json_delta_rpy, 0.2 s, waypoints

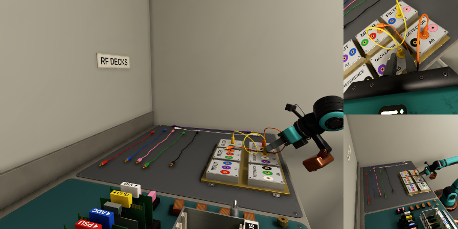R 453 -104 68, 66 -36 -66, -48 -88 -1, 21. Base. Camera 520 740 342, 35 -92 -19, -93 -35 -1

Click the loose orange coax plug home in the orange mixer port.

{"arm": {"position": {"x": -35.0, "y": 18.3, "z": 26.1}, "rotation": {"roll": -0.1, "pitch": 0.0, "yaw": 0.4}}, "base": {"forward": -0.6, "left": 0.0, "turn_left": 0.0}}
